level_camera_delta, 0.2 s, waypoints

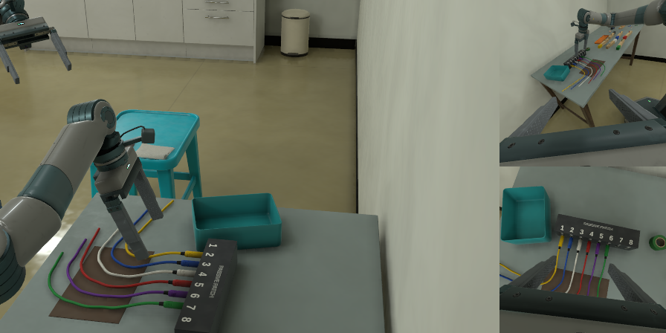R -198 688 1070, 34 94 1, -8 3 -100, 128. L -543 524 1595, 50 54 -68, -83 9 -54, 128. Camera 830, 0 45 89, 100 -1 0

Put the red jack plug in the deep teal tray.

R505506492497506500500 L500500500
